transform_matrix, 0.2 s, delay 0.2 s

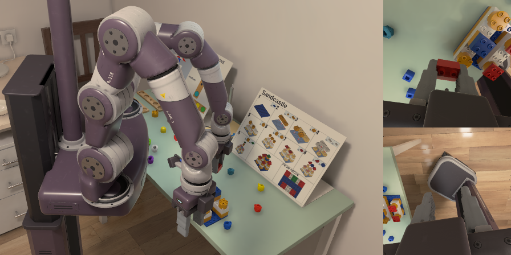R 268 -282 321, -1 0 -100, -72 -69 1, 42. L 389 162 136, 2 1 -100, -54 -84 -2, 31. Base. Camera 189 -956 1057, 7 83 -56, 100 -4 7
right matrix: 0.691 -0.722 -0.012 0.268 -0.722 -0.691 -0.001 -0.282 -0.007 0.009 -1.000 0.321; gripper: 0.042
left matrix: 0.843 -0.537 0.017 0.389 -0.537 -0.843 0.007 0.162 0.011 -0.015 -1.000 0.136; gripper: 0.031
base: 0.000 0.000 0.000

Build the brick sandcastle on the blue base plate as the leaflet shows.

right matrix: 0.691 -0.722 -0.011 0.267 -0.722 -0.691 0.000 -0.283 -0.007 0.008 -1.000 0.321
left matrix: 0.572 -0.820 0.010 0.357 -0.820 -0.572 -0.005 0.136 0.010 -0.005 -1.000 0.109; gripper: 0.000
base: 0.000 0.000 -0.001
